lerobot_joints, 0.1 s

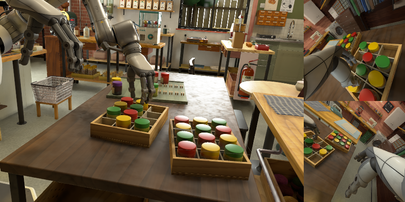R joints 75 73 -35 97 -104 94 -142, 616 -293 253, 0 0 -100, 100 0 0, 104, tips 9 -10 133, 25 112 135, 6 113 135, -11 113 131. L joints 125 34 -131 93 112 -14 33, 740 17 94, 1 0 -100, -79 61 0, 52, tips 13 -16 134, 25 -84 135, 7 -84 135, -11 -43 71. Torso joints 579. Base. Camera 938 -800 365, -17 93 -32, 98 20 6
{"right_j1.pos": 75.5, "right_j2.pos": 72.8, "right_j3.pos": -34.7, "right_j4.pos": 97.3, "right_j5.pos": -103.7, "right_j6.pos": 94.2, "right_j7.pos": -142.4, "right_grip.pos": 100, "right_thumb_x.pos": 8.8, "right_thumb_y.pos": -10.0, "right_thumb_z.pos": 133.1, "right_index_x.pos": 24.9, "right_index_y.pos": 112.3, "right_index_z.pos": 134.9, "right_middle_x.pos": 6.5, "right_middle_y.pos": 112.7, "right_middle_z.pos": 135.3, "right_ring_x.pos": -11.4, "right_ring_y.pos": 113.1, "right_ring_z.pos": 131.3, "left_j1.pos": 124.7, "left_j2.pos": 34.2, "left_j3.pos": -131.4, "left_j4.pos": 93.0, "left_j5.pos": 112.2, "left_j6.pos": -14.4, "left_j7.pos": 33.3, "left_grip.pos": 50, "left_thumb_x.pos": 13.0, "left_thumb_y.pos": -16.5, "left_thumb_z.pos": 134.3, "left_index_x.pos": 25.4, "left_index_y.pos": -84.2, "left_index_z.pos": 135.4, "left_middle_x.pos": 7.0, "left_middle_y.pos": -84.5, "left_middle_z.pos": 135.2, "left_ring_x.pos": -10.9, "left_ring_y.pos": -43.1, "left_ring_z.pos": 71.5, "t1.pos": 579.0, "forward.pos": 0.0, "left.pos": 0.0, "turn_left.pos": 0.0}

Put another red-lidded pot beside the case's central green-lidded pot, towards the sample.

{"right_j1.pos": 75.5, "right_j2.pos": 72.7, "right_j3.pos": -34.7, "right_j4.pos": 97.3, "right_j5.pos": -103.8, "right_j6.pos": 94.2, "right_j7.pos": -142.3, "right_grip.pos": 100, "right_thumb_x.pos": 8.8, "right_thumb_y.pos": -9.9, "right_thumb_z.pos": 133.1, "right_index_x.pos": 24.9, "right_index_y.pos": 112.2, "right_index_z.pos": 134.9, "right_middle_x.pos": 6.5, "right_middle_y.pos": 112.7, "right_middle_z.pos": 135.4, "right_ring_x.pos": -11.4, "right_ring_y.pos": 113.0, "right_ring_z.pos": 131.4, "left_j1.pos": 123.5, "left_j2.pos": 39.1, "left_j3.pos": -130.9, "left_j4.pos": 94.6, "left_j5.pos": 111.8, "left_j6.pos": -15.1, "left_j7.pos": 30.2, "left_grip.pos": 50, "left_thumb_x.pos": 13.3, "left_thumb_y.pos": -16.5, "left_thumb_z.pos": 134.3, "left_index_x.pos": 25.9, "left_index_y.pos": -84.5, "left_index_z.pos": 135.4, "left_middle_x.pos": 7.0, "left_middle_y.pos": -84.2, "left_middle_z.pos": 135.2, "left_ring_x.pos": -10.9, "left_ring_y.pos": -43.1, "left_ring_z.pos": 71.6, "t1.pos": 579.9, "forward.pos": 0.0, "left.pos": 0.0, "turn_left.pos": 0.0}
